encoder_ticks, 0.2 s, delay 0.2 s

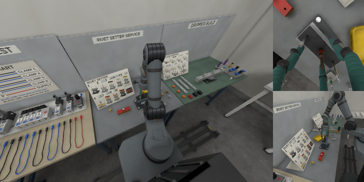R joints 20 -3 24 130 -8 30 65, 480 -136 128, 0 0 -100, 100 1 0, 76. Torso joints 791. Camera 12 138 823, 60 -26 -75, -40 -92 0
2273,2015,2322,3523,1960,2392,2786,76,791

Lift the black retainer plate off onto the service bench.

2272,2017,2334,3530,1967,2367,2792,76,791
